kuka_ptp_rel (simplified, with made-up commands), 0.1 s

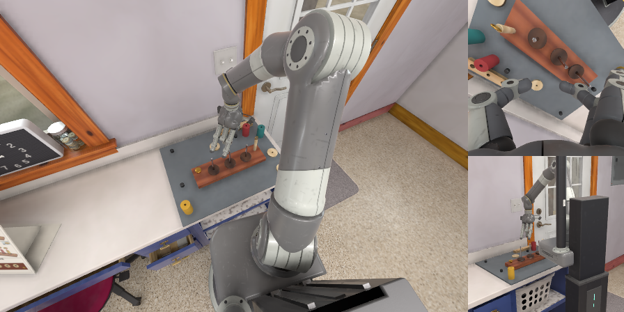R joints 26 30 32 109 -34 56 -136, 566 5 991, -3 2 -100, -73 68 3, 50, tips 0 -38 163, 30 120 161, 0 35 165, -30 121 160. Torso joints 804. Base. Head -15 56. Camera 9 138 1661, 55 -14 -82, -25 -97 0

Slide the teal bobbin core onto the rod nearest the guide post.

PTP_REL {A1 0.74, A2 2.05, A3 -1.13, A4 -2.86, A5 -0.13, A6 1.10, A7 -0.47}
GRIP(47.5)
SET_thumb({thumb_x 0.0, thumb_y 2.1, thumb_z 0.6})
SET_index({index_x 0.0, index_y -1.2, index_z 2.6})
SET_middle({middle_x 0.0, middle_y -3.5, middle_z -1.7})
SET_ring({ring_x 0.0, ring_y -1.4, ring_z 1.5})
